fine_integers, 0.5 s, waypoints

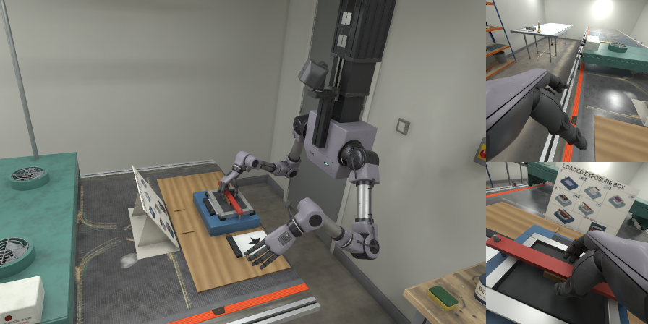R 424 -266 120, 1 33 -94, 100 -1 1, 52, tips 15 13 124, 23 80 126, 5 80 126, -11 40 65, -27 37 59. L 559 351 308, 30 -54 -79, -87 -50 1, 96, tips 15 12 123, 26 -105 124, 5 -106 125, -16 -106 122, -40 -102 103. Base. Camera 1022 1154 1095, -38 -81 -44, -92 39 7
42423,-26597,11988,-20494,-20367,-3552,5229,1471,1300,12442,2350,8018,12558,500,8040,12553,-1130,3989,6534,-2696,3719,5907,55870,35119,30831,23308,-13501,7974,9600,1502,1200,12308,2592,-10545,12443,500,-10621,12529,-1612,-10640,12166,-3973,-10204,10317,0,0,0

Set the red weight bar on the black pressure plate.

42451,-26639,17809,-20342,-20187,-3823,5220,1484,1314,12442,2366,8039,12559,500,8050,12566,-1133,3990,6547,-2698,3709,5892,55868,35117,30834,23307,-13501,7973,9600,1500,1195,12310,2592,-10540,12445,500,-10616,12531,-1612,-10642,12165,-3972,-10202,10318,5,-26,1
